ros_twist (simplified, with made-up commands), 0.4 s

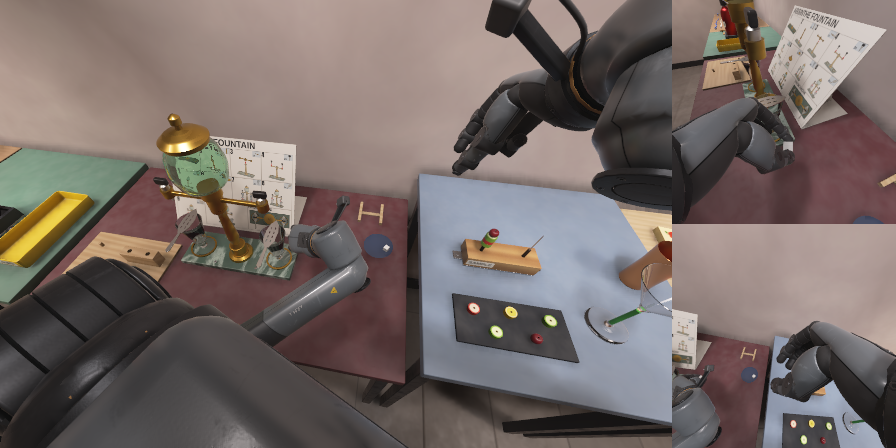R 445 50 523, -4 31 -95, 100 9 -1, 24, tips 17 26 124, 25 67 125, 6 67 125, -13 41 67. L 440 311 161, 54 8 -84, 33 -94 12, 2, tips 16 -33 124, 25 -58 125, 6 -44 65, -13 -41 59. Camera 114 41 735, 53 33 -78, 53 -85 0

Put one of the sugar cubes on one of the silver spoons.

right_twist: {linear: {x: 0.000, y: 0.000, z: 0.000}, angular: {x: 0.00, y: 0.00, z: 0.00}}
right_gripper: {position: 0.024}
right_thumb: {thumb_x: 0.000, thumb_y: 0.000, thumb_z: 0.000}
right_index: {index_x: 0.000, index_y: 0.000, index_z: 0.000}
right_middle: {middle_x: 0.000, middle_y: 0.000, middle_z: 0.000}
right_ring: {ring_x: 0.000, ring_y: 0.000, ring_z: 0.000}
left_twist: {linear: {x: -0.111, y: 0.186, z: 0.035}, angular: {x: -0.03, y: 0.06, z: 0.54}}
left_gripper: {position: 0.000}
left_thumb: {thumb_x: 0.002, thumb_y: 0.001, thumb_z: 0.001}
left_index: {index_x: 0.000, index_y: 0.000, index_z: 0.000}
left_middle: {middle_x: 0.000, middle_y: 0.000, middle_z: 0.000}
left_ring: {ring_x: 0.000, ring_y: -0.002, ring_z: -0.003}
